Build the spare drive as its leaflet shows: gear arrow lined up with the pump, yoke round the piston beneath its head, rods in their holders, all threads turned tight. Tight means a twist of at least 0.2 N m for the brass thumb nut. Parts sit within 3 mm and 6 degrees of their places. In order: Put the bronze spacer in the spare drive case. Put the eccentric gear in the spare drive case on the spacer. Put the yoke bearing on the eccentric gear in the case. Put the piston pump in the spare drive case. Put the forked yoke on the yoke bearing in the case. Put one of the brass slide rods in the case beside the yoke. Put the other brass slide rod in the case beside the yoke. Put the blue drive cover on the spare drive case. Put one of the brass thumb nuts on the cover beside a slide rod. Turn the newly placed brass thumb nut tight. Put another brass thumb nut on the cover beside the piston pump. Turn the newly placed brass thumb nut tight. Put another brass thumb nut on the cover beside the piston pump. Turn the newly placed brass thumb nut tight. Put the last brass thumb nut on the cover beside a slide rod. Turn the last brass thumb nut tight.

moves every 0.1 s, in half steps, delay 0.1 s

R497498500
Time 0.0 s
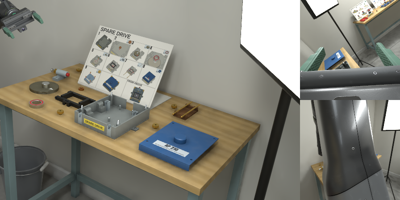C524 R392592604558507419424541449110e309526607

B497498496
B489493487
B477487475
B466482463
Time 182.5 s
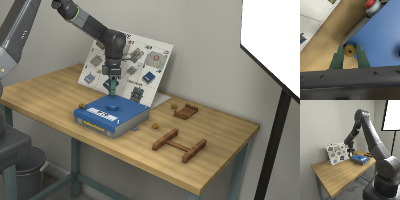C524 R472660627501600500508500400026e412541590

R497498500500610500500
R497498500500610500500
R497498500500612500500
R497498500501612498500
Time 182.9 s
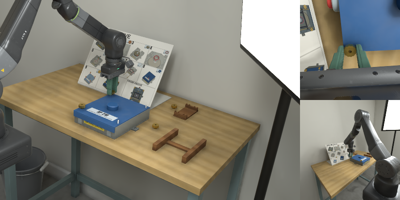C524 R472660627500600499431500428026e412541591

R497498500501612498500
R499498502501610498500
R499498502501610498500
R499498502501612498500
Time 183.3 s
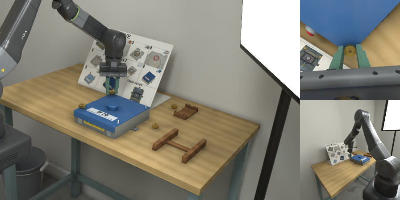C524 R472660627500600499400500503026e412541591

R499498502501612498500
R499498502501610498500
R499498502501610498500
R499498502501612498500
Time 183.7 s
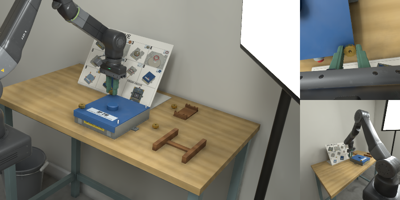C524 R472660627500600499435500576026e412541591

R499498502501612498500
R499500502501612498500
R500500500501612498500
R500500500501610498500
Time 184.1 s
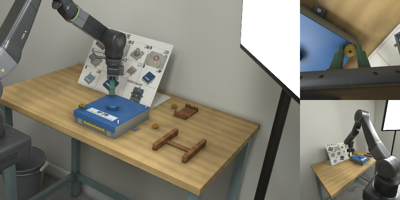C524 R472661627500600499514501599026e412541591

R500500500501610498500
R500500500501610498500
R500500500501610498500
R500500500501610498500
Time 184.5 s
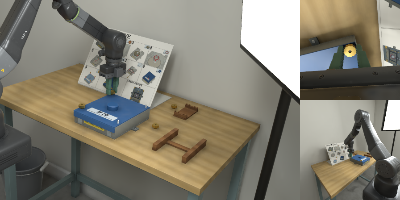C524 R472661628500600500583500556026e412541591

R498500499501610498500
R498500499500610497500
R498500499500594497500
R498500499501550498500
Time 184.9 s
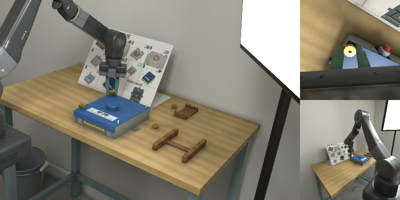C524 R472661628500600499598500481026e412541591

R498500499501514498500
hold
hold
R498500499500500500510
R498500499500500500509
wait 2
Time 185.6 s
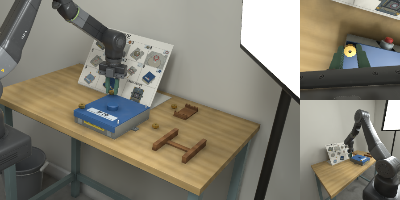C524 R472661628500600500597500475026e412541591

hold
hold
R498496499500482500500
R498498499500440500500
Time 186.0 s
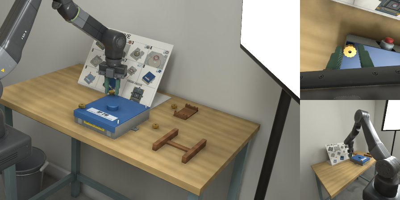C524 R472661627500600500597500476035e412541591

R497498500500404500500
R497498500498392499500
R498498499500390500500
R498498499500390500500
